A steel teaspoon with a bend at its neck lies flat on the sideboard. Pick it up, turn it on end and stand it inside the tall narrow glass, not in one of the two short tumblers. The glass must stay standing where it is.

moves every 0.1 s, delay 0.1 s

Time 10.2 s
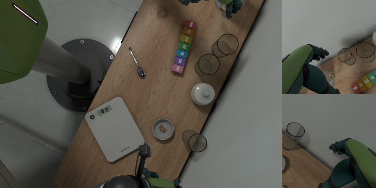C587 R516686198500600500593500464096t515488623i521606624m504606625r487607622l472604602e419670176 L555675324500600500407500537096t515512623i521394624m504394625r487393622l472396602e495667400

hold
Lm500502500
Li498500500m500519499r500511501l500502501
Li496500500m500544485r500542494l502524507
Li495500500m501556462r502564467l506554496
Lm502543456r503553448l507562468
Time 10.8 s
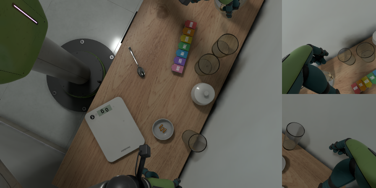C587 R516686198500600500593500464096t515488623i521606624m504606625r487607622l472604602e419670176 L555675324500600500407500537087t515512623i518395624m504426618r487421621l473409608e495667400

Li498500500m502519468r502524454l504539454
Lr501504475l502513462
Lm501501494l500499484
Li499501500m500500495r500500496l501500495
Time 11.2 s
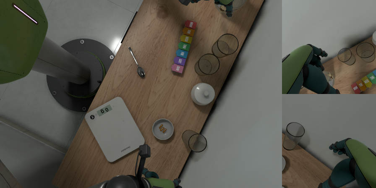C587 R516686198500600500593500464096t515488623i521606624m504606625r487607622l472604602e419670176 L555675324500600500407500537072t515512623i516395624m506456579r490460569l478461563e495667400

L497504499500499499500t500494501i499506501l501500497
L493509497499497498500t500489501i500511501
L488517495499495496500t500488501i500514499l500500499
L481526493499493495500t500489499i500513493
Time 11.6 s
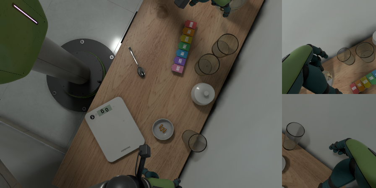C587 R516686198500600500593500464096t515488623i521606624m504606625r487607622l472604602e419670176 L553678323502600499406503534059t515504624i515404625m506456575r490460566l479461560e494669401

L476532491498490494500t500490494i500513486
L473534490497489494500t500488486i501512484
L472534489497489494500t500489484i501511489
L470534489498489495500t501490488i502510496
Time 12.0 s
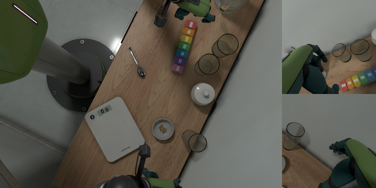C587 R516686198500600500593500464096t515488623i521606624m504606625r487607622l472604602e419670176 L542692319512599496403512519035t516489616i516422610m506456574r490460566l479461560e487676403

L470533489498489496500t501489494i501507499
L469532489497488497500t501490498i500505500
L469531489498488498500t501490499i500505500
L468531489498488499500t500498499i501504499m500500499r500500499l500500499
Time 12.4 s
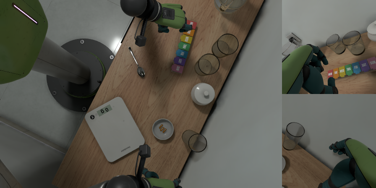C587 R516686198500600500593500464096t515488623i521606624m504606625r487607622l472604602e419670176 L529706315518598495402519501019t517477607i517431608m506456574r490460566l479461560e480687400

L467530490498488501500t500504500i500502500m500501500r500500501l501500500e485524483
L467529490499489502500t501500500i500501500m500500501
L467528489499489503500t501498500m500500501r500500501
L466527490499488505500t500496500
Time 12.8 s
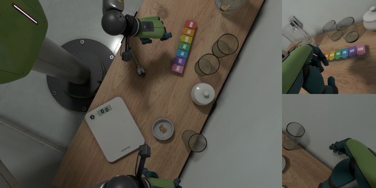C587 R516686198500600500593500464096t515488623i521606624m504606625r487607622l472604602e419670176 L514719310518598495403517483016t517476607i517433608m506457575r490460566l479461560e473699392

L466527491500489506500t500496498i501505498m500500499r500500499l500500499
L467527491501489507500t500491497i502511496m500500497r500500497l500500498
L469524491502490507500t500498499i500502499m500500499r500500499l500500499e461528472
L472521492502491507500t500501501i499496501m500500501r500500501l500500501e443531468
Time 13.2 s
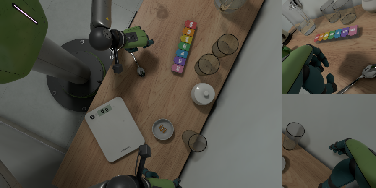C587 R516686198500600500593500464096t515488623i521606624m504606625r487607622l472604602e419670176 L499730306510599498406509466006t518469605i519440605m506457573r490460565l479461559e464709383

L477517494502493507500i499493503e447523473
L485512497501496505500e466512482
L493506498501498502500e482505491
hold
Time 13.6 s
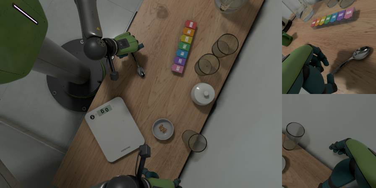C587 R516686198500600500593500464096t515488623i521606624m504606625r487607622l472604602e419670176 L490737304501600500409501458011t517472606i518434608m506457574r490460566l479461560e444718371

L500500500
hold
hold
L499502502
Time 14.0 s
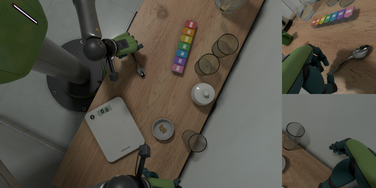C587 R516686198500600500593500464096t515488623i521606624m504606625r487607622l472604602e419670176 L490737304501600501409501458012t517472606i518434608m506457574r490460566l479461560e442719370

L498505505499499501500e489501503
L498509508e481502504
L500512509e478501505
L502514509e478501504
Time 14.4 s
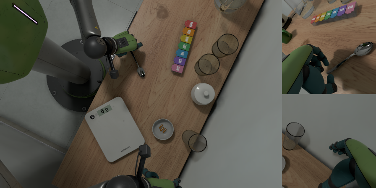C587 R516686198500600500593500464096t515488623i521606624m504606625r487607622l472604602e419670176 L489740306500600500410500457012t517472606i518434608m506457574r490460566l479461560e438719372

L503514508e483500504
L502511506
L501508504
L501504502
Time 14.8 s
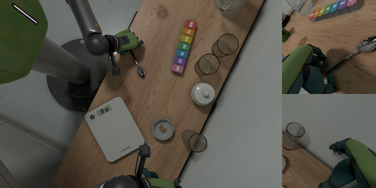C587 R516686198500600500593500464096t515488623i521606624m504606625r487607622l472604602e419670176 L491745309500600500410500457011t517472606i518435607m506457574r490460566l479461560e431719374

Li499499501
hold
Li499498502
Lt500500501
L499504501t500496500i500503501
Li500504501
L499505501t500495500
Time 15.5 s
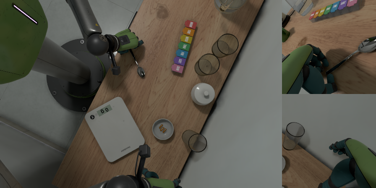C587 R516686198500600500593500464096t515488623i521606624m504606625r487607622l472604602e419670176 L491745309501600500410500457009t517470606i518436607m506457574r490460566l479461560e431719374

L499506501i500504501
Li500504501
Lt500498501
Lt500498501i500504501
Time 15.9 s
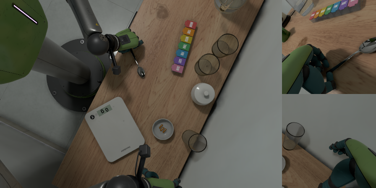C587 R516686198500600500593500464096t515488623i521606624m504606625r487607622l472604602e419670176 L491745310501600500410501457004t517467606i518439607m506457574r490460566l479461560e431719375

Lt500497501
Li500504501
Lt500497500i500504501
hold
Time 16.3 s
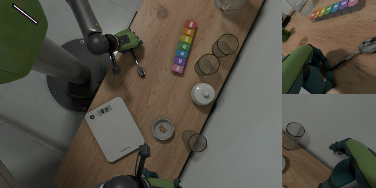C587 R516686198500600500593500464096t515488623i521606624m504606625r487607622l472604602e419670176 L491745310501600499410501457000t518464606i519442607m506457574r490460566l479461560e431719375

L498506500502500498500t500500501i500501501
L498506499505500493500t501496497i501505498m500500498r500500498l500500499e493500500
L498506499507500489500t501489493i502511493m500500497r500500497l501500497e486501497
L498505500507500487500t502485491i503516490m500500497e481501496
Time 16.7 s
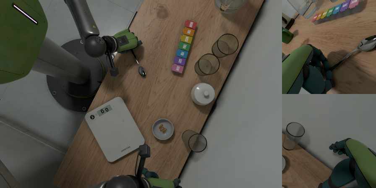C587 R516686198500600500593500464096t515488623i521606624m504606625r487607622l472604602e419670176 L491745310509600504410510457000t517463604i519443607m506457573r490460565l479461559e430719374

L499504500507500486500t502486493m500500497r500500497l501499497e479500495
L500505501508500485500t502486494i504517489m500500497r500500497l501500497e484500498
L500505501506500489500t502488496i504518487m500500497
L500507502503500495500t503487495i503515490m500500497r500500497l500500498
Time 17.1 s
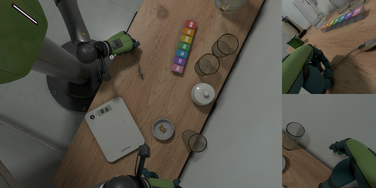C587 R516686198500600500593500464096t515488623i521606624m504606625r487607622l472604602e419670176 L491744310528595513414531459000t517459602i519446607m506457569r490460562l479461555e422720372

L501508502502500498500
Lm500500497r500499497l500500498
hold
L501504502m500500497r500499498l500499498
L501498502
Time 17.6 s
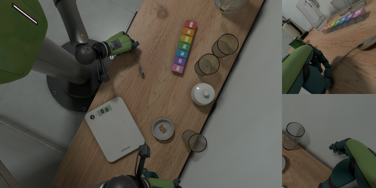C587 R516686198500600500593500464096t515488623i521606624m504606625r487607622l472604602e419670176 L491744309530594513415533459000t517458603i519446607m506457566r490460558l479461553e422720372

L501492502
L501487501t503487493m500499499r499499499l500499499
L501483499
L500479499
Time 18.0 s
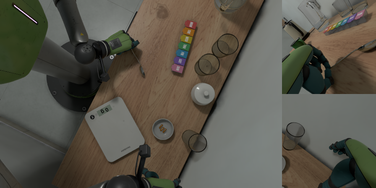C587 R516686198500600500593500464096t515488623i521606624m504606625r487607622l472604602e419670176 L491741310531594515415534459000t517458603i519446608m506456564r490459557l478459552e422720372

L500479498m500499499r500498499l500499499
L500483499
L501489499
hold
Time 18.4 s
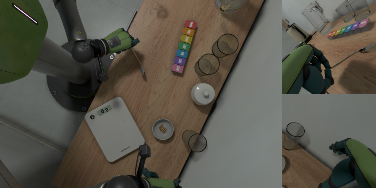C587 R516686198500600500593500464096t515488623i521606624m504606625r487607622l472604602e419670176 L492732310531594515415534459000t517458603i519446608m506455563r490457556l478458551e423720369

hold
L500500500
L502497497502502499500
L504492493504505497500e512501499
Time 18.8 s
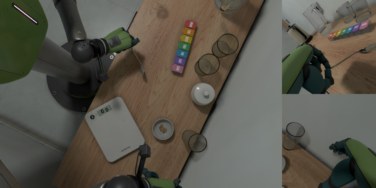C587 R516686198500600500593500464096t515488623i521606624m504606625r487607622l472604602e419670176 L492731310531594515415534459000t517458603i519446607m506455562r490457556l478458550e423720369

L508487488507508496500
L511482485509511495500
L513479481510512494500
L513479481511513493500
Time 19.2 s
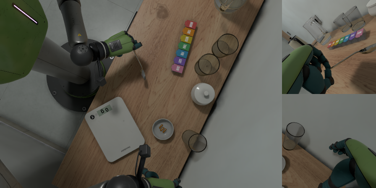C587 R516686198500600500593500464096t515488623i521606624m504606625r487607622l472604602e419670176 L495726305538590520414542473000t517458603i519446607m506455562r490457556l478458550e430721367

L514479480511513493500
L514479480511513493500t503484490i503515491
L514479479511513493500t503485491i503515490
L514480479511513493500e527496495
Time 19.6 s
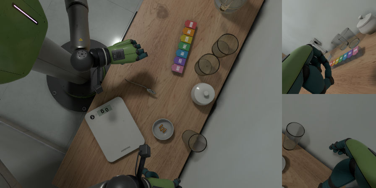C587 R516686198500600500593500464096t515488623i521606624m504606625r487607622l472604602e419670176 L502716297552582526416554498000t517458604i519448606m506455562r490457556l478458550e440720363

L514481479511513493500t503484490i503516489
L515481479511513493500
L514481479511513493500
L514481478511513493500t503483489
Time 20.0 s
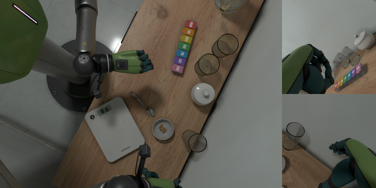C587 R516686198500600500593500464096t515488623i521606624m504606625r487607622l472604602e419670176 L508706287565570528424561524000t517458605i520449607m506455562r490457556l478458550e451719360

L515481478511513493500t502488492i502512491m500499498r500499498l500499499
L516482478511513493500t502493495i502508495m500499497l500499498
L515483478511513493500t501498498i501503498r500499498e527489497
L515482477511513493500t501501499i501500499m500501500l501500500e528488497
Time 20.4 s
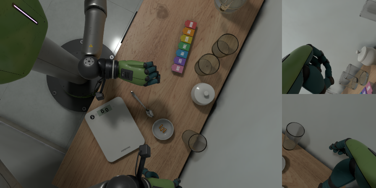C587 R516686198500600500593500464096t515488623i521606624m504606625r487607622l472604602e419670176 L515698277577558526438562548000t517458605i519449607m506454561r490456555l478457550e461715358

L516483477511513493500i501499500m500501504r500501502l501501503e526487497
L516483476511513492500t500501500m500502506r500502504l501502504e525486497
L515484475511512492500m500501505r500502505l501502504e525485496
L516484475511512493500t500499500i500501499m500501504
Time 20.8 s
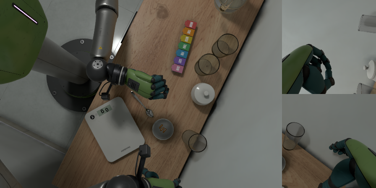C587 R516686198500600500593500464096t515488623i521606624m504606625r487607622l472604602e419670176 L522689267588544519456558569000t518460605i520448608m507455563r490457556l478458551e473710356

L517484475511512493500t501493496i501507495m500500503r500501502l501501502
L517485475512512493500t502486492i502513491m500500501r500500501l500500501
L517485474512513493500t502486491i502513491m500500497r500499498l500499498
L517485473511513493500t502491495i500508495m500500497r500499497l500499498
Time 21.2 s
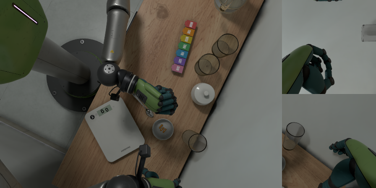C587 R516686198500600500593500464096t515488623i521606624m504606625r487607622l472604602e419670176 L530682255595531510476547585000t517459604i522449606m506456567r490459560l479460554e483702354

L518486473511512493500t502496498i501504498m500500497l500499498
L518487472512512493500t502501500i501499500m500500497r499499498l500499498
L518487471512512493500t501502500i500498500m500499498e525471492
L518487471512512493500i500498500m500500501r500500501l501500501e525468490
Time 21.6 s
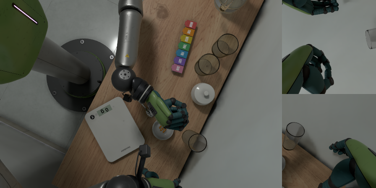C587 R516686198500600500593500464096t515488623i521606624m504606625r487607622l472604602e419670176 L538675242598520497497532595000t517459605i520449607m507456564r490457557l478458551e493693350

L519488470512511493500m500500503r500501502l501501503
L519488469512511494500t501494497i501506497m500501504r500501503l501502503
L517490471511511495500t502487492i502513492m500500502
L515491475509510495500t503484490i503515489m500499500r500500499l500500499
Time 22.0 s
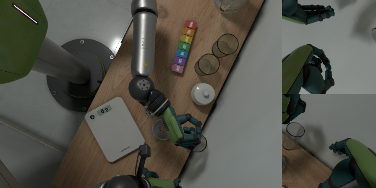C587 R516686198500600500593500464096t515488623i521606624m504606625r487607622l472604602e419670176 L546670228598511483515513598000t517460604i521447607m507456565r490458558l479459553e503679345

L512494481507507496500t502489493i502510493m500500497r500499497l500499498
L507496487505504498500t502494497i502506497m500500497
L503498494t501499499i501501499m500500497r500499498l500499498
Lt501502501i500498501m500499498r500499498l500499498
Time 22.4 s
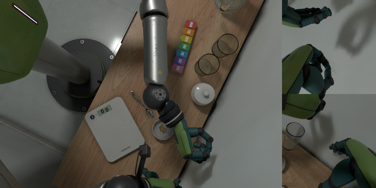C587 R516686198500600500593500464096t515488623i521606624m504606625r487607622l472604602e419670176 L551667219596507474526501597000t517459604i520449606m507456564r490457557l478459552e507669340

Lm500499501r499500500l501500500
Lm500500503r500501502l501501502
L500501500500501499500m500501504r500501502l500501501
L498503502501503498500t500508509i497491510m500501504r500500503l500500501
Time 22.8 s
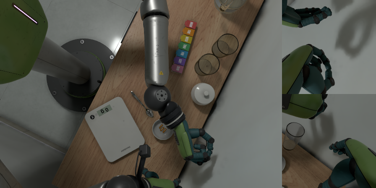C587 R516686198500600500593500464096t515488623i521606624m504606625r487607622l472604602e419670176 L551667219596507474526500596000t517461605i520447607m507455564r490457556l478459551e507669340

L496506504503505496500t499533520i495467520m500500506r500501504l501501505
L493509506504508492500t497546518i496450515m500501507l501501504
L491512507505511490500t498542508i498460505m500500506r500502506l500501503
L490514508505512490500i500479497l500500502
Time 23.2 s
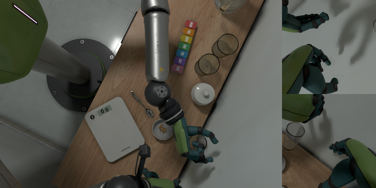C587 R516686198500600500593500464096t515488623i521606624m504606625r487607622l472604602e419670176 L549669220594502467533495594037t517488624i515416627m507456571r490459561l479460555e508669344

L491513508505512489500t500510498i500493498r500501503
L491514509506512489500r500500502l500500502
L491512509505512490500l500500502
L493509507504510492500
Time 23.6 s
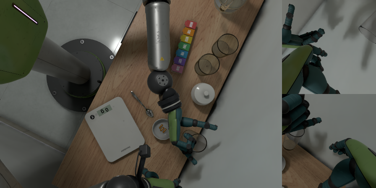C587 R516686198500600500593500464096t515488623i521606624m504606625r487607622l472604602e419670176 L545675223586490450548480586073t515513623i515394624m507456574r490460565l478460557e508669353

L496507505503507494500
L498504502l501501501
hold
hold
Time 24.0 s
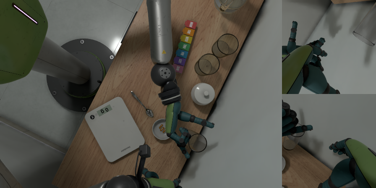C587 R516686198500600500593500464096t515488623i521606624m504606625r487607622l472604602e419670176 L542678225579485440554472579073t515513623i515394624m507456574r490460566l478460559e508669357

hold
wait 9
L498503502502503497500t500492502i500503501
L496506504503506495500t500486502i500508502
L494509508504509492500t500484501i500511501
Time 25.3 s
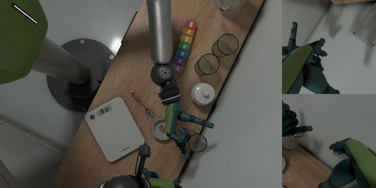C587 R516686198500600500593500464096t515488623i521606624m504606625r487607622l472604602e419670176 L542678225578485439555470578072t515512623i515394624m507456574r490460566l479461560e509669358

L492512510505512489500t500488500i500512501
L491513510506513489500t500490500i500512500
L491513510506513489500t499488500i499513500
L491513511506513488500t499486500i499512500
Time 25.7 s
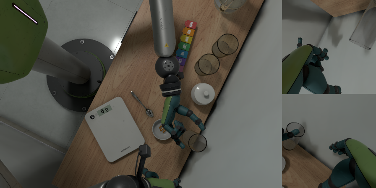C587 R516686198500600500593500464096t515488623i521606624m504606625r487607622l472604602e419670176 L538683228564479426562456565047t516494625i515409625m507456574r490460566l479461560e508668363

L491513511506514488500t500488500i500512500
L491512511506514488500t500491500i500512500
L491512511506513489500t500492500i500512500
L491513511507513489500t500491500i500513500
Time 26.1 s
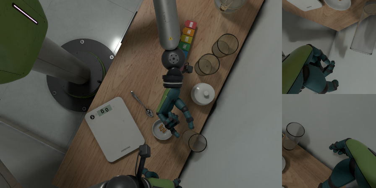C587 R516686198500600500593500464096t515488623i521606624m504606625r487607622l472604602e419670176 L533688233543477413564439548025t515480625i515424626m507456574r490460566l479461560e508667368

L491513510507514488500t500490500i501511500
L492513511506513488500t500496500i500506500
L492512511506513488500t500495500i500504500
L491512511506514489500t500497499i500505499
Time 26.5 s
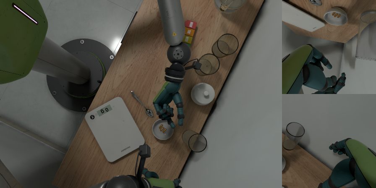C587 R516686198500600500593500464096t515488623i521606624m504606625r487607622l472604602e419670176 L528694237521480404559425529008t515470625i515438626m507456574r490460566l479461560e509664370

L491512511506514489500t501489497i502512497m500500498r500500498l500500498
L491512511506513489500t500498500i500500499m500500501r501500500l500499500
L490513511507513489500i500497501r500500501l500500501
L490514511507513488500r500500501l500500501
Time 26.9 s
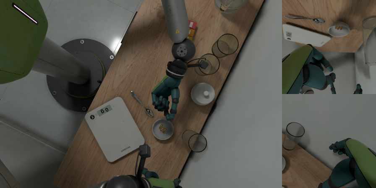C587 R516686198500600500593500464096t515488623i521606624m504606625r487607622l472604602e419670176 L523700242498487401549413510000t516463623i517446624m507456573r490460565l479461558e510661371

L490513511506513488500
L490513512506514489500
L490514512507514489500
L490513511507513488500
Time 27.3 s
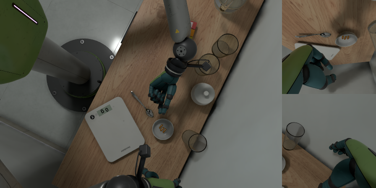C587 R516686198500600500593500464096t515488623i521606624m504606625r487607622l472604602e419670176 L518707248476499403533406493004t515467625i516440626m507456575r490460566l479461560e511658370

L489514511506513488500
L489514511506514489500
L488515511507514489500
L488515511507514488500
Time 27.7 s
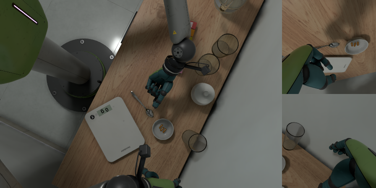C587 R516686198500600500593500464096t515488623i521606624m504606625r487607622l472604602e419670176 L513714253458514410513403479004t515467625i516440626m507456575r490460566l479461560e512654369

L488516512506513488500
L488516512506513489500
L487516512507514489500
L487517511507514489500
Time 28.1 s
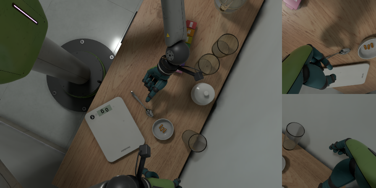C587 R516686198500600500593500464096t515488623i521606624m504606625r487607622l472604602e419670176 L507721259445531422490405470004t515467625i516440626m507456575r490460566l479461560e513651367

L487517511506513489500
L488517511505512490500
L489515509505511491500
L492511506504508493500
